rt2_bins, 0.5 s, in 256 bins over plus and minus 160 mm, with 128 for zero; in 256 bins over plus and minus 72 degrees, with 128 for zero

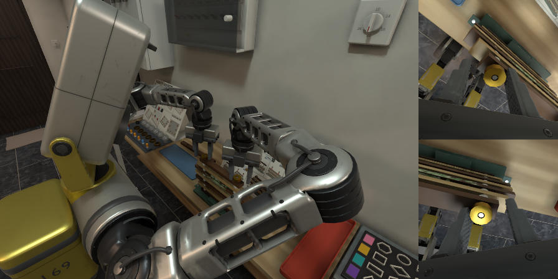R 412 -98 978, 0 1 -100, 47 -88 -1, 44. L 403 78 978, 0 0 -100, 48 -88 0, 44. Base. Camera 22 -416 1425, 55 66 -52, 76 -65 -1

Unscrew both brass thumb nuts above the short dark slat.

0 120 109 128 128 128 126 154 136 147 128 127 128 125 154 128 128 128
